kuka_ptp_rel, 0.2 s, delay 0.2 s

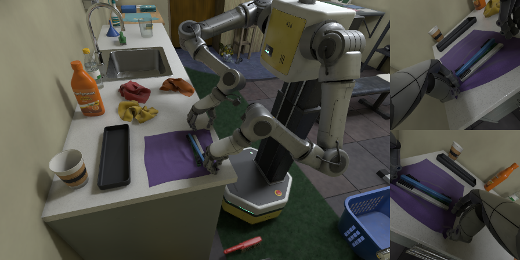R joints 80 13 -96 113 39 -97 126, 500 136 946, 2 0 -100, 100 -9 2, 44, tips 14 21 134, 25 81 135, 7 80 135, -11 81 131. L joints 2 31 -6 132 24 -88 19, 512 340 931, 2 0 -100, -99 12 -2, 0, tips 19 -51 131, 25 -63 135, 6 -59 134, -11 -57 131. Torso joints 792. Base. Camera 727 755 1505, -23 -72 -66, -96 28 3

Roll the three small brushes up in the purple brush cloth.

R: PTP_REL {A1 -0.01, A2 -0.32, A3 -0.85, A4 -0.58, A5 -0.13, A6 0.58, A7 0.66}
R: GRIP(43.5)
